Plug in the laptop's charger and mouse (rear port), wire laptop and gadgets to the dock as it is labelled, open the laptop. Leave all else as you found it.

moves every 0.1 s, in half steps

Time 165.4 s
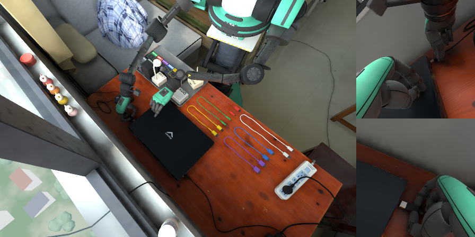C566 R430717344527593476430502428005t518533607i519559609m506546562r490543556l478542551e461670454 L462709356469590469563544564000t515448620i527449624m503451624r488449622l472411609e577670380

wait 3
R498504499 Lt495511503
R496506499 Li500499500
R495506496
hold
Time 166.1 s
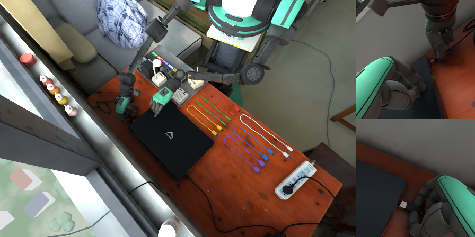C566 R430717344527593476430502428005t518533607i519559609m506546562r490543556l478542551e462670454 L462709356469590469563544564000t515449620i527449624m503451624r488449622l472411609e577670380

hold
hold
Lm499498502
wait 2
R501502498 Li499500500
R501502496 L501526498
R502502494
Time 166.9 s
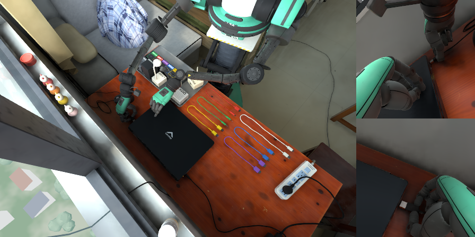C566 R430717344527593476430502428005t518533607i519559609m506546562r490543556l478542551e462670453 L462709356469590469563544564000t514451621i526448624m503451624r488449622l472411609e577670380

R500502494t499506497i502490494 Lt496509502
R500502494503500499500
R499502496500500500500 Li500501500
R499500497497500503500e495500511
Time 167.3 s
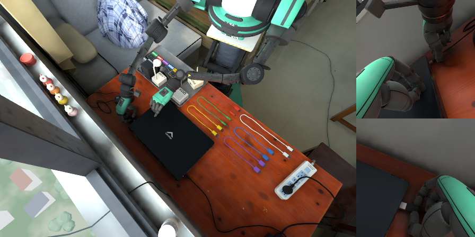C566 R431717343527593477430502428005t517533607i520558609m506546562r490543556l478542551e462669453 L462709356469590469563544564000t514452620i526449624m503451624r488449622l472411609e577670380

R500502500e493498510 Lt496509503
R500502500503500497500
R499504497507500492500
R499506497510500488500 Li499500500m499498503
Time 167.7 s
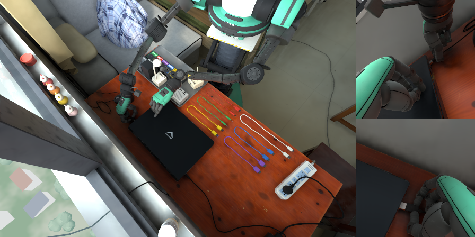C566 R431717344528593478430504428005t517533607i520558609m506546562r490543556l478542551e461668452 L462709356469590469563544564000t514452621i526449624m503451624r488449622l472411609e577670380

R497506495
R497504495503500497500 Lt497508502
R495502494499500502500t501506497 Lt497508502
R497502497494500506500
